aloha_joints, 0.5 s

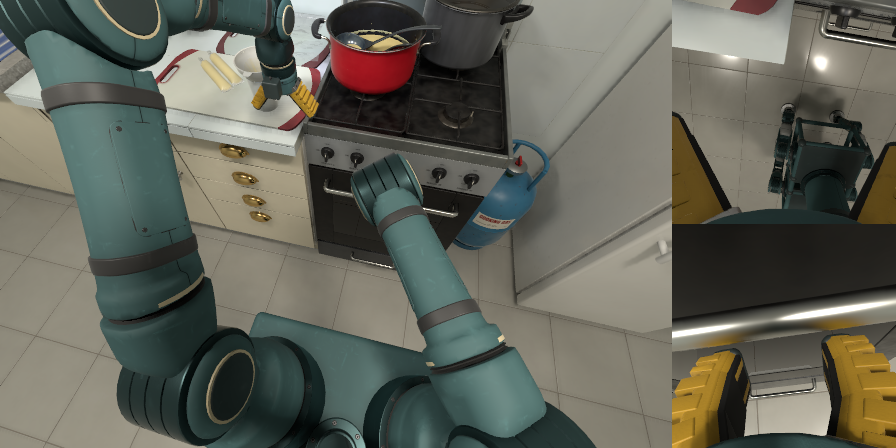R joints -33 96 -39 94 10 -40 29, 627 -77 648, 75 0 -66, 0 -100 0, 47. L joints 3 35 -2 86 -22 59 7, 606 264 1009, 0 0 -100, 0 -100 0, 87. Torso joints 95. Camera 75 16 1476, 49 12 -86, 24 -97 0
[0.049, 0.612, -0.036, 1.499, -0.384, 1.036, 0.120, 1.00, -0.571, 1.677, -0.681, 1.636, 0.180, -0.690, 0.504, 0.54, 0.095]

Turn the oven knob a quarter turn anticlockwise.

[0.049, 0.613, -0.036, 1.499, -0.384, 1.036, 0.120, 1.00, -0.695, 1.693, -0.681, 1.794, 0.372, -0.970, 0.485, 0.52, 0.095]
